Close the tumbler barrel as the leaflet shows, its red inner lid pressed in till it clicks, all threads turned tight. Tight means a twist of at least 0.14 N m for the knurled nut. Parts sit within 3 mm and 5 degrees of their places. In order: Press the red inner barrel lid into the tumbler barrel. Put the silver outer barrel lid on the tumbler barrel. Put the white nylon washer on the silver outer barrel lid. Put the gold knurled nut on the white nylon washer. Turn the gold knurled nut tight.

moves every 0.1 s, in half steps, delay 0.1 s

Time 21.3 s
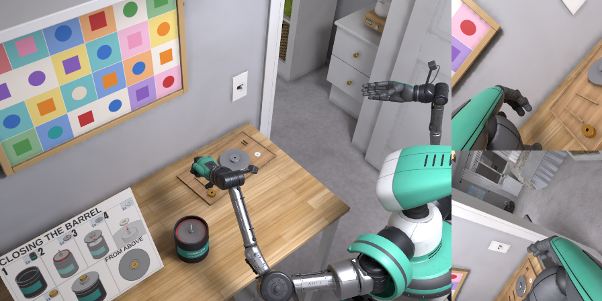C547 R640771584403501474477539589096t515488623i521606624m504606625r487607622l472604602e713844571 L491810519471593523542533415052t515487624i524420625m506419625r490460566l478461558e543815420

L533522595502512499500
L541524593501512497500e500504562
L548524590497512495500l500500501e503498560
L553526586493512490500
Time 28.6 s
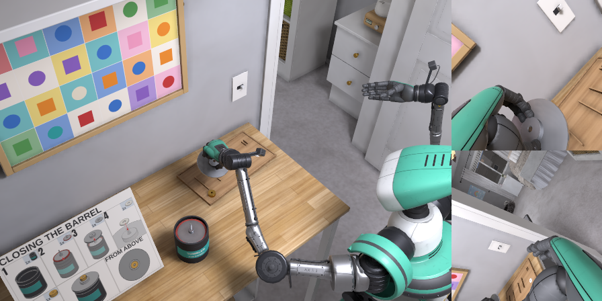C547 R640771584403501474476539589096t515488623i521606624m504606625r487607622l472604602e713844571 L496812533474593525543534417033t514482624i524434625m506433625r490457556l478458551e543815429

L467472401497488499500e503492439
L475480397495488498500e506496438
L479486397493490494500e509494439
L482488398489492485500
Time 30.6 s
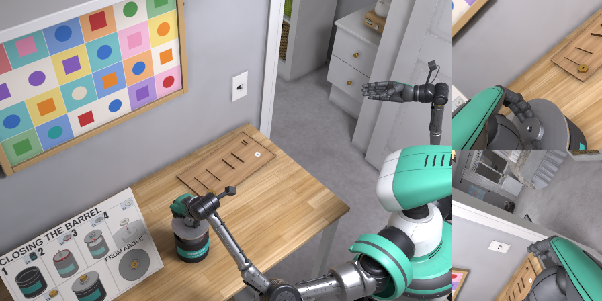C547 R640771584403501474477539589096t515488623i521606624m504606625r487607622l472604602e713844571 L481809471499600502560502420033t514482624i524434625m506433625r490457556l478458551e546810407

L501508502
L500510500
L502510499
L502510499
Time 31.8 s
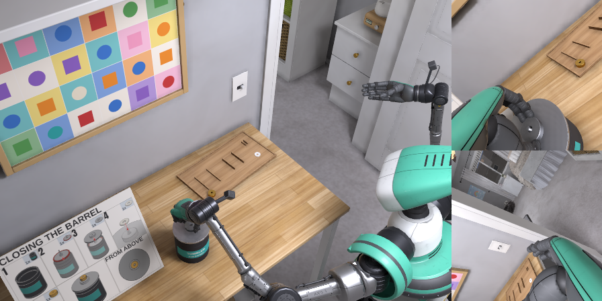C547 R640771584403501474477539589096t515488623i521606624m504606625r487607622l472604602e713844571 L481816471500600501560501420033t514482624i524434625m506433625r490457556l478458551e547812404

L500510500
L502510499
L502508499t500487498i500505499e504496489
L500506500
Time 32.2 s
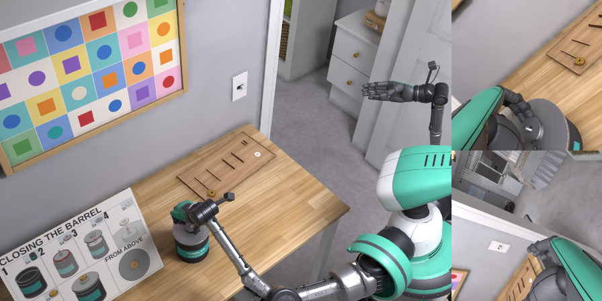C547 R640771584403501474477539589096t515488623i521606624m504606625r487607622l472604602e713844571 L481818471500600501560501420033t514482624i524434625m506433625r490457556l478458551e548812402

L500506500
hold
L500500500
hold
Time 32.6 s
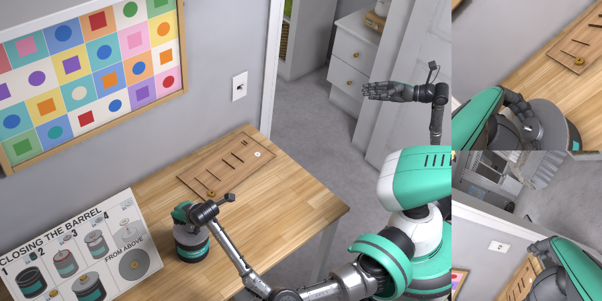C547 R640771584403501474477539589096t515488623i521606624m504606625r487607622l472604602e713844571 L481818471500600501560501420033t514481624i524434625m506433625r490457556l478458551e548812402

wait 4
Lt500492499i499503499m500504499
Lt500499500i500501500m500501500
Lt500501500i500499500m500499500
Lt500501500i500498500m500498500
Lt500502500i500498500m500498500
Lt500503500i500497500m500497500
Lt500504500i500497500
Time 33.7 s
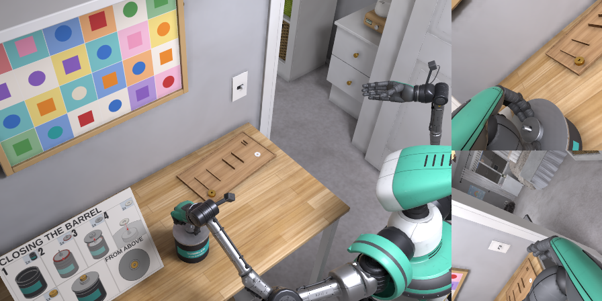C547 R640771584403501474477539589096t515488623i521606624m504606625r487607622l472604602e713844571 L481818471500600501560501420037t514484624i524432625m506431625r490457556l478458551e548812402

hold
Lt500503500
hold
L499492498
L499472498
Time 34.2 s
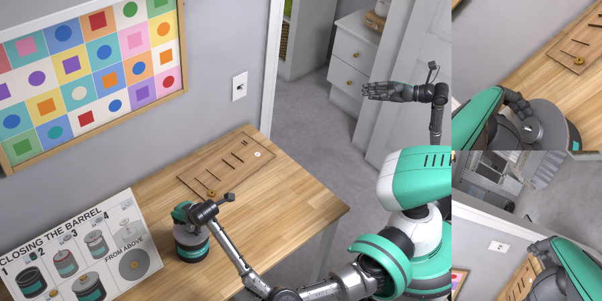C547 R640771584403501474477539589096t515488623i521606624m504606625r487607622l472604602e713844571 L481818471500600501560500420043t514487624i524429625m506429625r490457556l478458551e547812402

L500454500t500498500i500497500m500497500r500502502l500501502
L502450499t501495500r500501504l500501503
L502458499t501494500i500497500r501503505l501502505
L500476500m500499500r500501506l501501503
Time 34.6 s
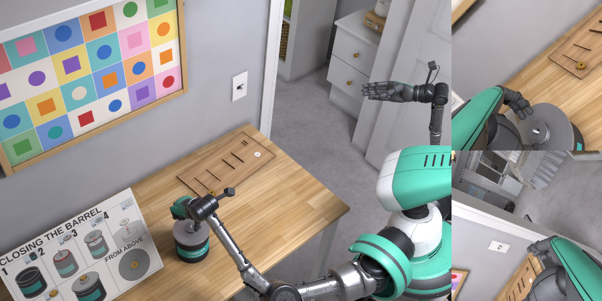C547 R640771584403501474477539589096t515488623i521606624m504606625r487607622l472604602e713844571 L481809471500600501560501420043t514485624i524426625m506426625r490459559l478459553e546809407

Lr500500504l501502504
Li499500500r500499503l501501504
Lr500500502
Li499499500
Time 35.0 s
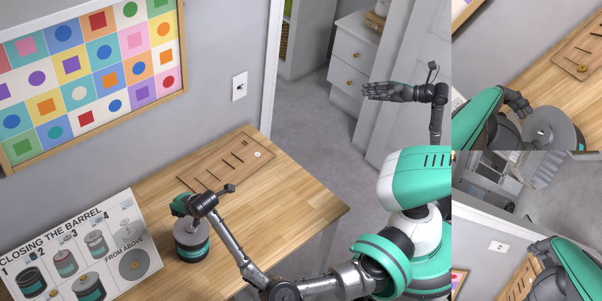C547 R640771584403501474477539589096t515488623i521606624m504606625r487607622l472604602e713844571 L481808471500600501560501420041t515482624i524426625m506426625r490459564l479461558e546809408

Lt500505501i499493502m500508496
Lt500515502i497482502m499522482
Lt500525500i495477500m499529462r500500501
Lt500524497i494478496m500519462
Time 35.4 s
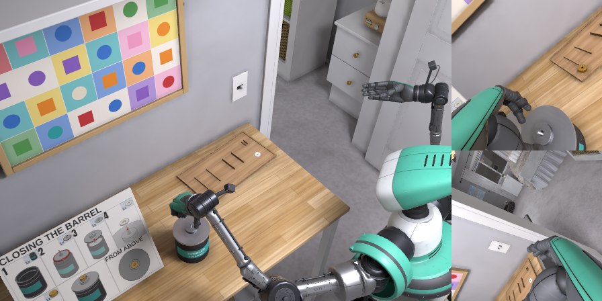C547 R640771584403501474477539589096t515488623i521606624m504606625r487607622l472604602e713844571 L481808471500600501560501420053t515497626i521408627m505449605r490460565l479461559e546809408

Li495487497m501507471
Lt500507498i497493498m501502488
Lm501501493
hold
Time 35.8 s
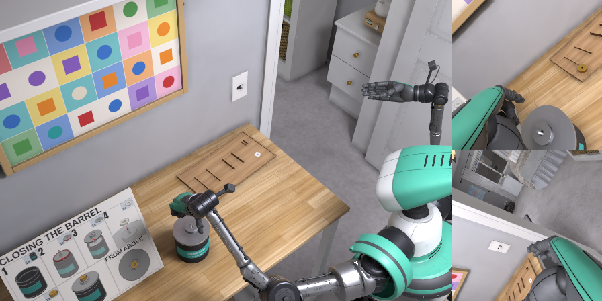C547 R640771584403501474477539589096t515488623i521606624m504606625r487607622l472604602e713844571 L481808471500600501560501420072t515512623i516394624m506456577r490460566l479461559e546809408

L504496505t500491501i499504501
L511484519t500488501i499509501
L520480539502500504500t500488501i500512501
L531490567504500509500t500491498i500508499
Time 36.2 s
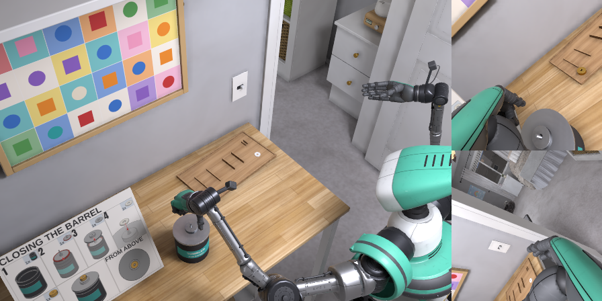C547 R640771584403501474477539589096t515488623i521606624m504606625r487607622l472604602e713844571 L483805475499600501560502420055t515501624i515406627m507456575r490460566l479461559e545808410

L539502584508502516500t500489492
L538510586512506525500t501487483i500506490
L533516582516508530500t501490485i501511483e504518480
L532520580519508531500t500490490i501511484
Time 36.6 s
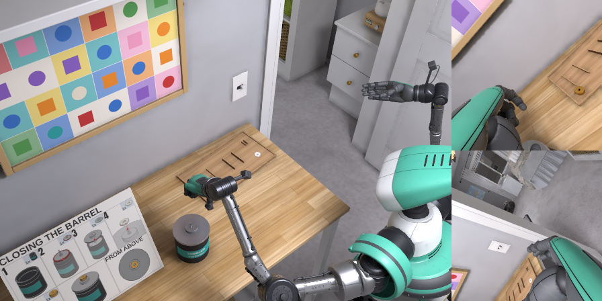C547 R640771584403501474477539589096t515488623i521606624m504606625r487607622l472604602e713844571 L490807493483598509556517419034t516486610i515418616m507456575r490460566l479461559e545812409

L531522582519510527500t500494497i501510491
L530522590515514517500i500503498
L531524596509514511500t501496500i501504500
L532526598506514504500t500500499i500501499
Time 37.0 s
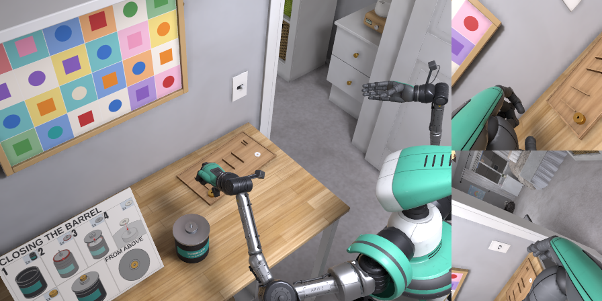C547 R640771584403501474477539589096t515488623i521606624m504606625r487607622l472604602e714844571 L496811512470593521545533417023t516479607i516426608m507456574r490460566l479461559e545816412

L535528596503516501500t500502500i500501500
L538526592502516499500t500501500i500501500
L545526592502516499500t500499500i500503500m500500499
L549528587500516500500t500497500i500502500m499500500e498506558
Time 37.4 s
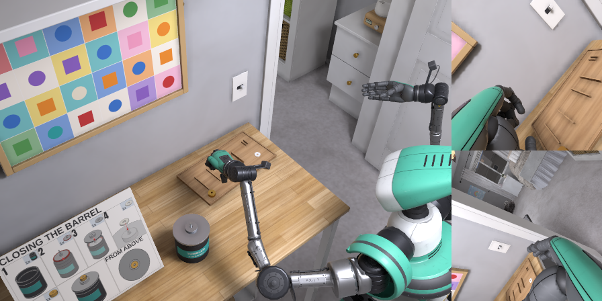C547 R640771584403501474477539589096t515488623i521606624m504606625r487607622l472604602e714844571 L504817532473593525535534413022t516479607i517428608m507456574r490460566l479461559e543819426

L555528585500518500500t500498499i500502499e501506555
L559528581500518500500t500499500i500500501e505508553
L563530579499516498500t500499500i500500501e506510557
L566530575495516494500
